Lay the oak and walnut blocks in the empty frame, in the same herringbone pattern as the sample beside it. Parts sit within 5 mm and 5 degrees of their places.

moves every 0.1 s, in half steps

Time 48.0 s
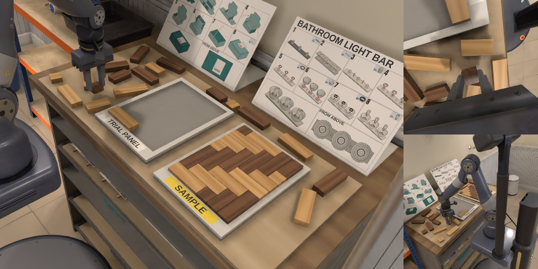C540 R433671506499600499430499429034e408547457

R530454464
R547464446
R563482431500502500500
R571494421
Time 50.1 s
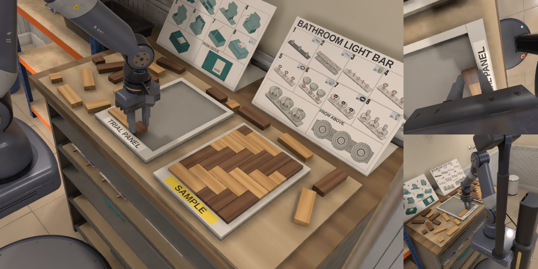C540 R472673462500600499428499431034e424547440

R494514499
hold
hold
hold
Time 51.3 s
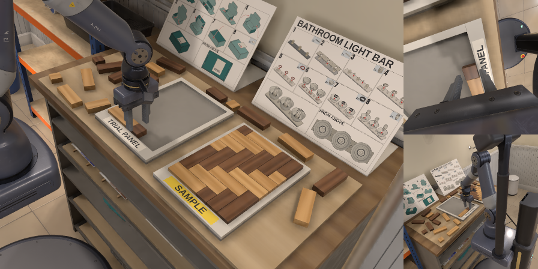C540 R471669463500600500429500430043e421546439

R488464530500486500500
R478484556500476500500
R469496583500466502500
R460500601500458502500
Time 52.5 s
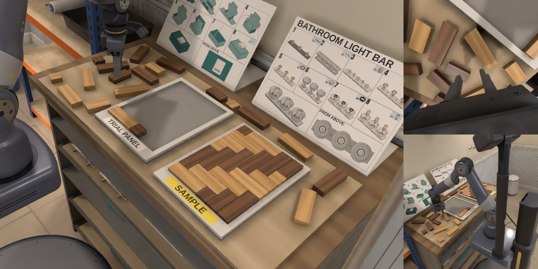C540 R446666526500600499514499401043e415553466

R459510605500456500500
R462514594500460500500
R471514573502468500500
R479512550502478500500
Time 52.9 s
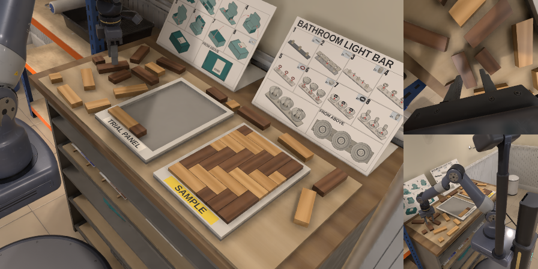C540 R439669545500600498540499408043e414561479

R489506526502488500500
hold
hold
hold
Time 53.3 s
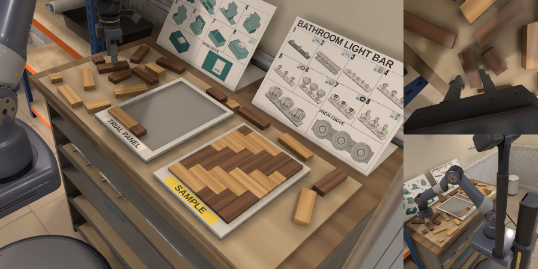C540 R438670548500600499543499410043e414563482

hold
hold
hold
R501498496
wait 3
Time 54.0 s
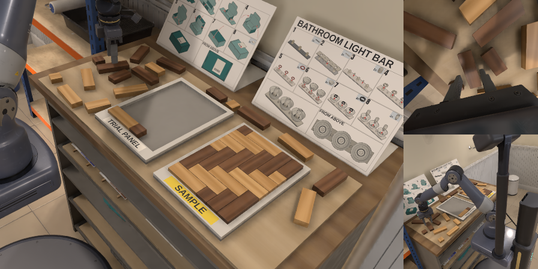C540 R438670547500600499543499410043e414562481

R500520498
R500542500
R500538500
R499520498
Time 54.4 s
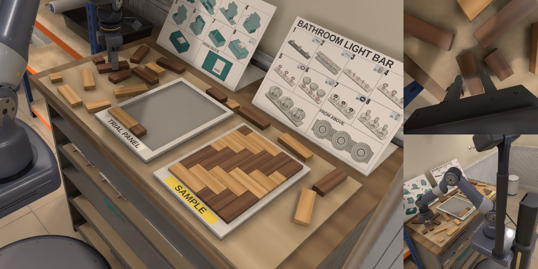C540 R438677548500600499543499410043e415565484

R499508496
hold
hold
R500498498500500500460
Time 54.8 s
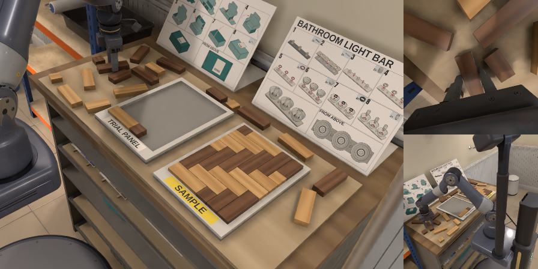C540 R438678547500600499543499410043e415566485

R500498498500500500460
R500498498500500500460
hold
hold
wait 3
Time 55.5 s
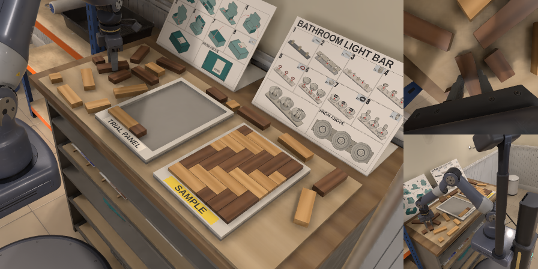C540 R438678547500600499543499410034e415566485

R500482498
R501466496
R504452491
R509448480500498500500
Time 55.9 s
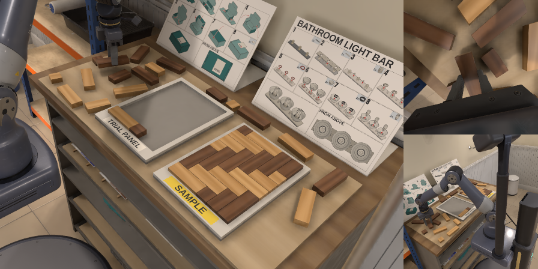C540 R439670547500600499543499410034e414563482

R521452458500492500500
R533464434500488500500
R547478413500486500500
R552490400500484500500
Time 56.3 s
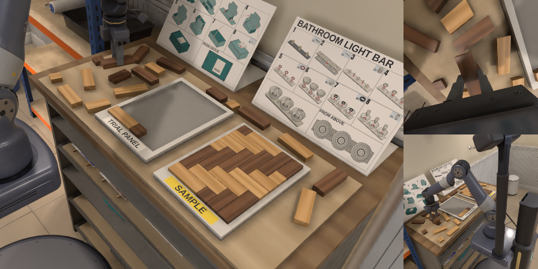C540 R446664532500600499551500414034e415556471

R552498400500484500500
R553500396498482500500
R555506396498482500500
R552510400498482500500
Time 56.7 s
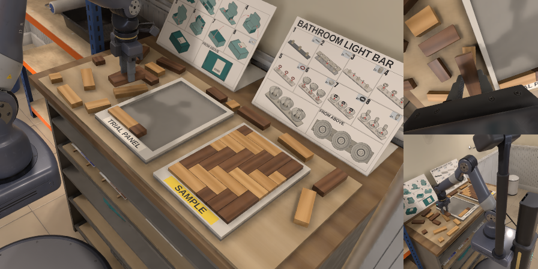C540 R458665510499600499562500422034e418551460

R548514409500484500500
R543516420500488498500
R531514442498492500500
R518508463498494500500
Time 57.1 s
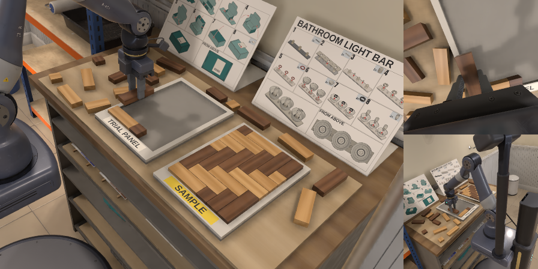C540 R466668495499600499568500427034e421549453

R509504482
hold
hold
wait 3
R498500500
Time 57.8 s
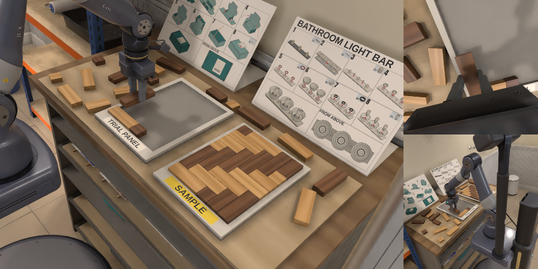C540 R467668493500600499569499428034e422549453

R498500501
hold
hold
hold
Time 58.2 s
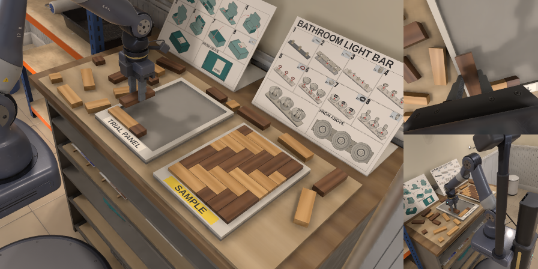C540 R466668494500600499569499428034e422549453

R499510498502498500500
R499520498
R497524497
R496522499
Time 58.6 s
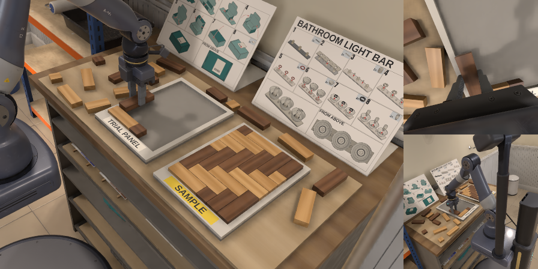C540 R466673494499600499570500428034e424550454

R494516499
R494512499
R496508499
hold
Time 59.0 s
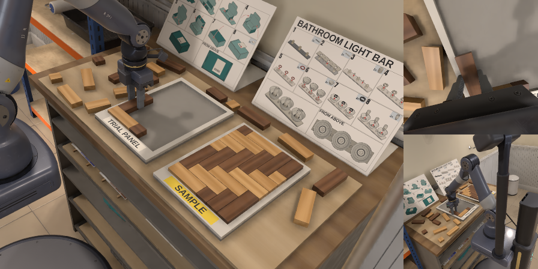C540 R465675494500600499570500428034e425551456

hold
R500498498500500500510
R500498498500500500509
hold
hold
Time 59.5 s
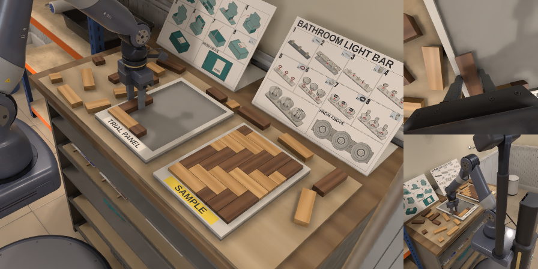C540 R465675494499600499570500428043e425551456

R500496500
R500484500
R498470500
R493458502500496500500
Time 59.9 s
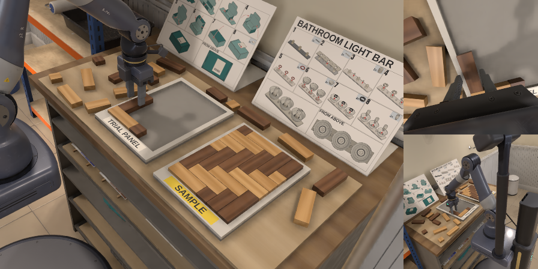C540 R465671494500600499570500428043e423550454

R485454509500488500500
R467470523500474500500
R448490536500462500500
R430500548500450500500
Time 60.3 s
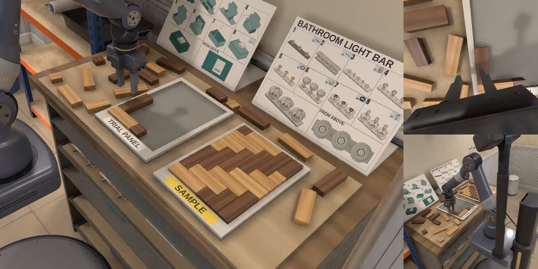C540 R457665500500600499584500445043e417548453

R422500557500442500500
R419498558500440500500
R419498558502440500500
R417500558501440502500
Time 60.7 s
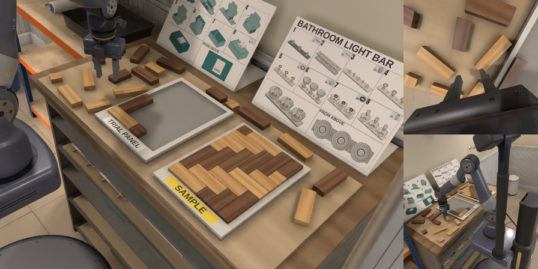C540 R439665513500600499599500488043e411548458

R419502558500440502500
R427508552500446500500
R435514545502452500500
R455512532501466502500
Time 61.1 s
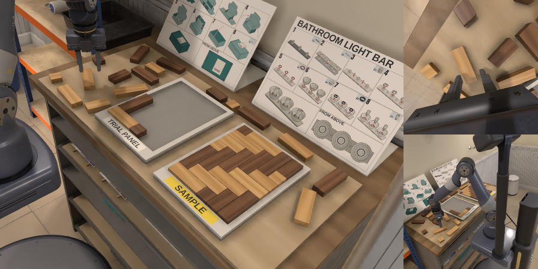C540 R423668524500600499596500527043e405550464

R472508520501480502500
R488504507502490500500
hold
R501500496500500500500
hold
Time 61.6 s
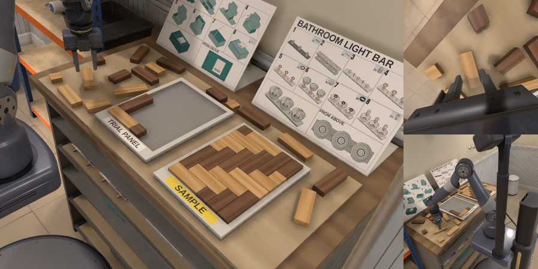C540 R421669526500600500594500533043e404551467

hold
R500498498
R500512498
R502536500
R502542499
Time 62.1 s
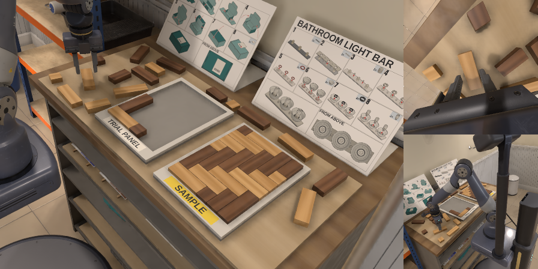C540 R421672526500600500594500533043e405552469

R500528498
R500510498
hold
hold
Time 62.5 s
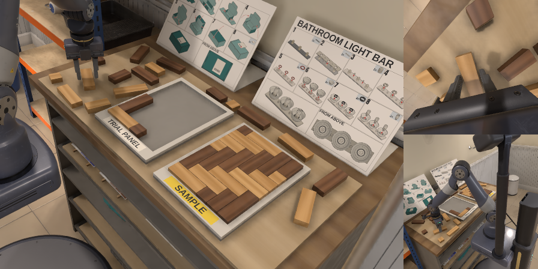C540 R421676526500600500594500533043e406554472

R500498498500500500460
R500498498500500500460
R500498498500500500463
hold
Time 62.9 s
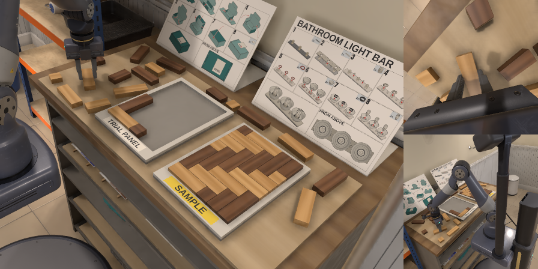C540 R421676526500600499594500533034e406554472

hold
hold
R500484498
R500466498
R506452493
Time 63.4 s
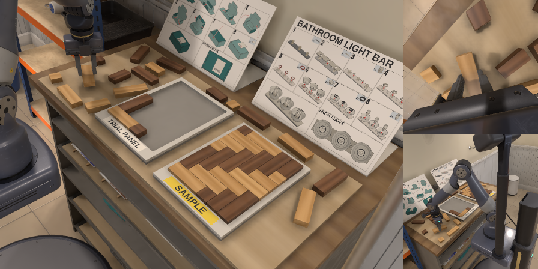C540 R421672526500600499594500533034e405552469

R513450483500498500500
R532458465500492502500
R550472449499488504500
R566486434497484503500
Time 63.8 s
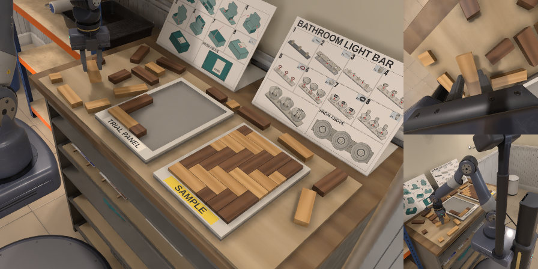C540 R429664518498600499592502539034e406548461

R575496422497482503500
R580498419497482503500
R580500419498482501500
R580500419498480501500
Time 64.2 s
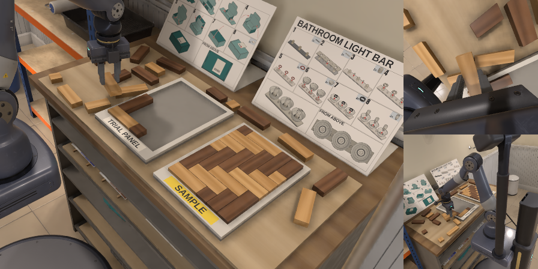C540 R447664501496600497585505552034e412546453

R580500419497480503500
R578498421497480503500
R578500421498480501500
R574508426496482501500
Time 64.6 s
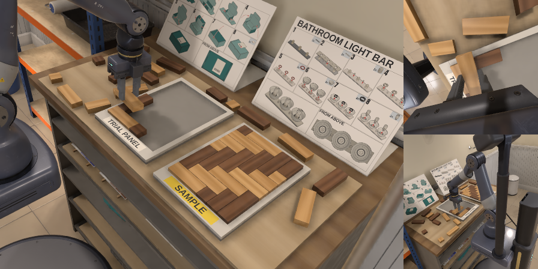C540 R463664484493600496577508564034e418546447

R563514438496486501500
R546514456498490501500
R530510470498494500500
R514504485498496500500
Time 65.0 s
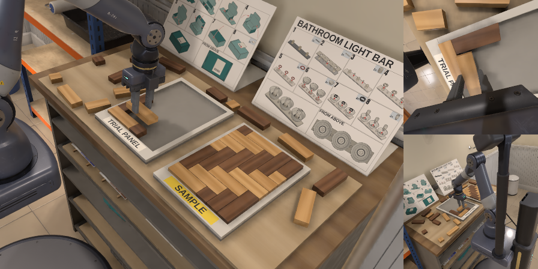C540 R472666475493600493572510568034e425548446

R503502495500498500500
R498500500
hold
hold
hold
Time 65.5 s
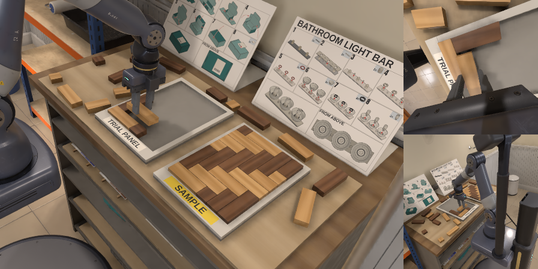C540 R472667475493600493572510569034e425548446

R498510500
R498520501498500501500
R496524501
R496522501
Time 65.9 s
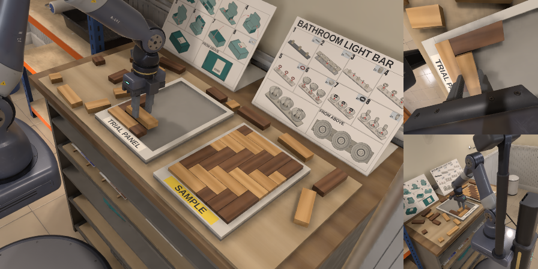C540 R472671476492599492572511569034e427550448

R494518499
R496512499
R496506499
R498502500
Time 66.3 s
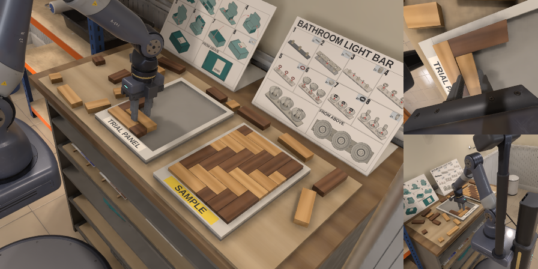C540 R471673476492599492572511569034e428551449

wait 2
R500500500500500500510
R500500500500500500508
hold
R499500498
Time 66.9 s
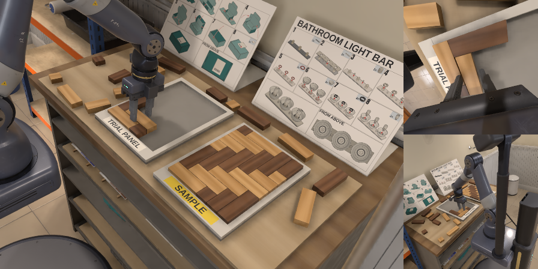C540 R471673476492599492572511569042e429551449

R499492498
R499476498
R497464503500500498535
R495462511
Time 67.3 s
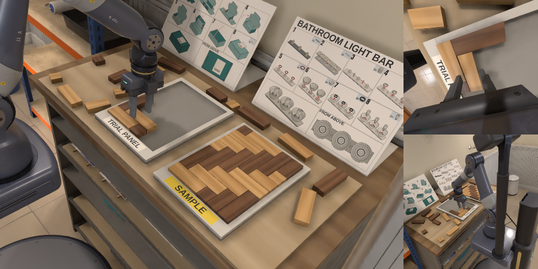C540 R471669476492599492572511569044e426549447

R486472530502498499500
R476486554
R464496578502498499500
R458500594503496497500
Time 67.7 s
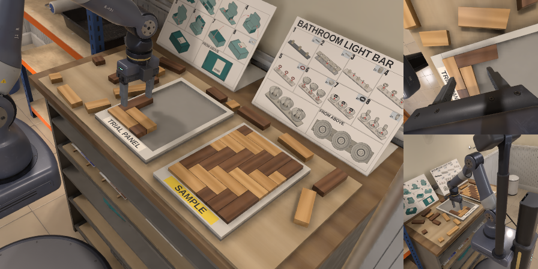C540 R467665485493600493571510570075e422549450

R453500604505496495500
R452500610505496495500
R452502608505496497500
R452506608507496498500
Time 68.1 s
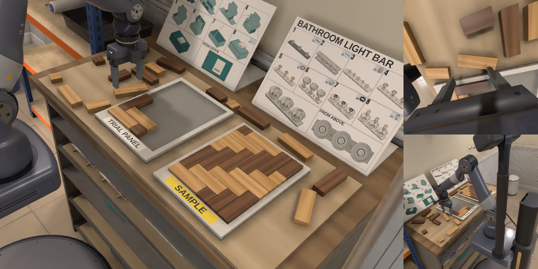C540 R456666510497600496569505572077e419551461

R454510602507498498500
R458514593505498497500
R470514571505498497500
R480512548
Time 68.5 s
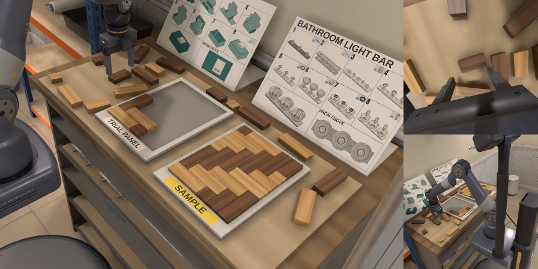C540 R447669530500600499568501574077e417556471

R490506524
R496502507502498500500
hold
hold
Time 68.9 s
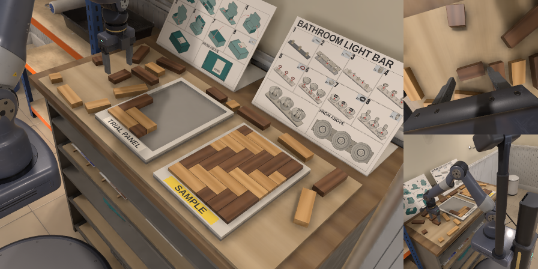C540 R445670534500600500567500574077e416558474

hold
hold
R501520496
R501540496500502500500
R501536496
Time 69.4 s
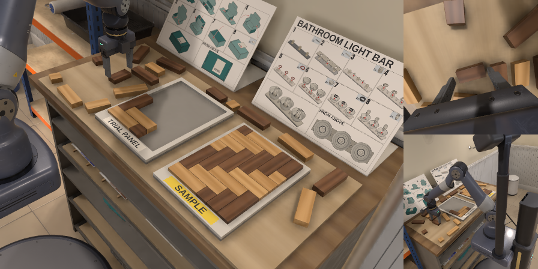C540 R446674534500600500567500574077e417559475

R500520498
R500508498
hold
hold
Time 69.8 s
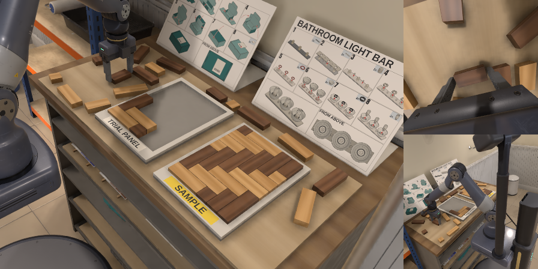C540 R446677533500600500568500574077e418560477

R499498498500500500460
R499498498500500500460
R500498498500500500460
R500498498500500500490
